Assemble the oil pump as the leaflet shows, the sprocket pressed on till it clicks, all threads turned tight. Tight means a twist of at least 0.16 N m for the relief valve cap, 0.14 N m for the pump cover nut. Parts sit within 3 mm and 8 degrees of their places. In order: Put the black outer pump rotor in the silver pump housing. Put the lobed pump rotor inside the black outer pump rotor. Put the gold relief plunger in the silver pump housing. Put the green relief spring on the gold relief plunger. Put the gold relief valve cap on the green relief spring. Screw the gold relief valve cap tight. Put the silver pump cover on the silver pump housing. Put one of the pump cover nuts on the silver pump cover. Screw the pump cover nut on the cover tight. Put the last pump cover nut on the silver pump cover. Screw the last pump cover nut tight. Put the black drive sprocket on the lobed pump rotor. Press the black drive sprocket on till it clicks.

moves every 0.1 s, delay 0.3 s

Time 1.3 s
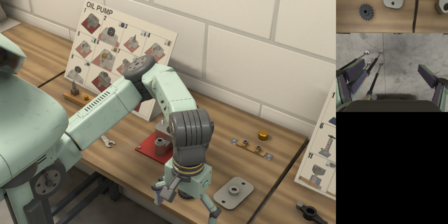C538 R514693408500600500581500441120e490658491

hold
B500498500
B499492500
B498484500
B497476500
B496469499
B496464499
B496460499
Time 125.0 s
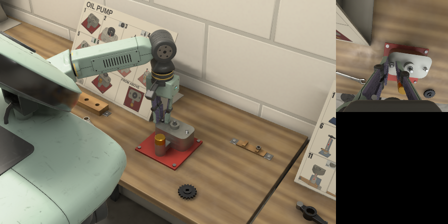C538 R501708513500600500588500453018e415662489

R500501500500443500500e498497498
R500501500500443500500e500499500
R500500500500444500500e500500500
R500500500500444500500e500503501
R500500500500443500500e500497498
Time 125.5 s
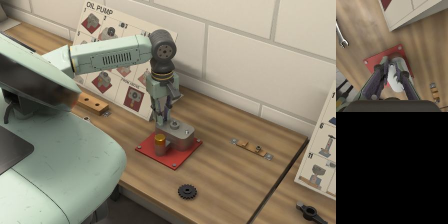C538 R500708513500600500581500558018e415657486

R500499500500443500500e499501500
R500499500500443500500e500498499
R500500500500443500500e500504502
R500501500500443500500e500499500
R500500500500442500500e500502501
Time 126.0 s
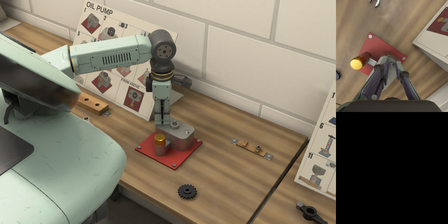C538 R500708513500600500495500600018e415656486

R500500500500442500500e501498499
R500500500500445500500e501502501
R499500500500457500500e500505502
R499500500500471500482
R500500500500485500500
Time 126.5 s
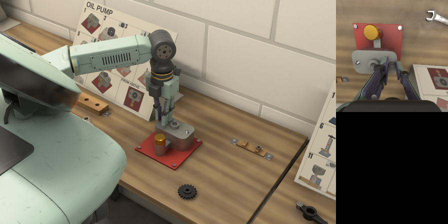C538 R501708513500600500418500557018e414657486

hold
R500500500
hold
hold
hold
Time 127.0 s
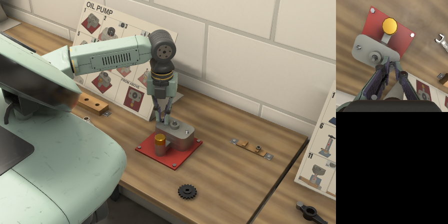C538 R500708513500600500401500514012e414657486

hold
hold
hold
R500500500500525500500
R500500500500550500500
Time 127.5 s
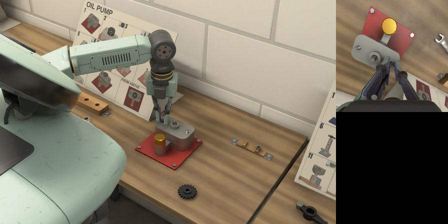C538 R500708513500600500401500514011e414657486

R500500500500561500500
R500500500500562500500
R500500500500564500500e502508504
R500500500500563500500
R500500500500562500500e501498500
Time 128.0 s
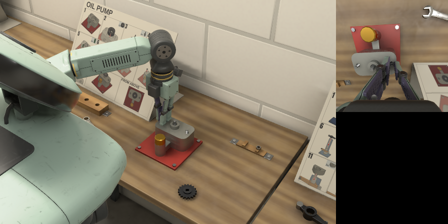C538 R500708513500600500430500572011e414662489

R500500500500563500500e501499500
R500500500500564500500e500498499
R500500500500563500500e501499500
R500500500500562500500e501502501
R500500500500562500500e499498499
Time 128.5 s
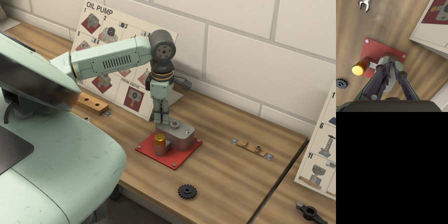C538 R500708513500600500534500594011e415665490

R500500500500562500500
R500500500500562500500e499498499
R500500500500564500500e499500500
R500500500500563500500e499497499
R500500500500553500500e500497499
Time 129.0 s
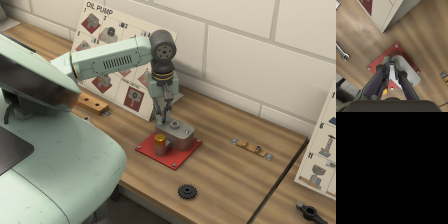C538 R501708513500600500599500512011e415665490

R500500500500543500500
R500500500500535500500
R500500500500530500500
R500500500500525499500
R500500500500519499500
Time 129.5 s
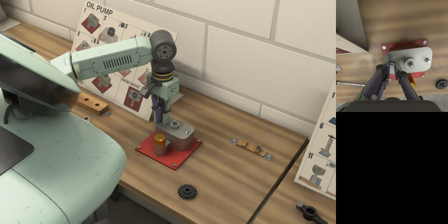C538 R501708513500600500568500427011e415665490

R500500501501512500500
hold
hold
R500500501500501500510
R500500501500501500507
